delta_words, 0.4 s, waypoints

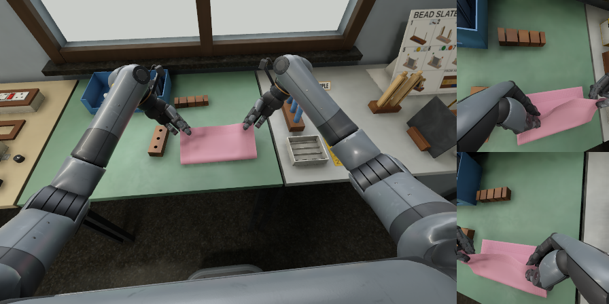R 59 517 456, -60 42 -68, -6 82 56, 0, tips 17 39 122, 24 54 124, 6 56 124, -13 41 61. L -132 517 435, 72 42 -55, 5 -83 -56, 0, tips 16 -38 125, 24 -51 125, 6 -49 126, -13 -41 62. Base. Camera 1363, 0 83 56, 100 0 0

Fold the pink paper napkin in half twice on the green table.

R down 2 away 2 open 51t500469501i503530501m500524501r500499505 L down 2 away 2 open 46t501527500i503467501m500469500r500501505 B500500500
